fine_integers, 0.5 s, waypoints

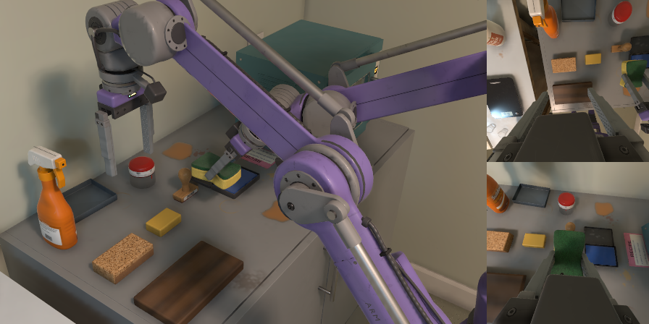R 547 -117 120, 60 0 -80, 0 -100 0, 49. L 565 115 259, 0 0 -100, 0 -100 0, 80. Camera -63 677 782, 48 -69 -54, -82 -58 2
54744,-11698,12032,-29814,39,-9867,4933,56517,11543,25918,31415,-1,10,8000

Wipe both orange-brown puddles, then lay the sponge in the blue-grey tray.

65636,-16490,12859,-29811,46,-9950,4800,56534,11549,25908,31416,-1,1,8000
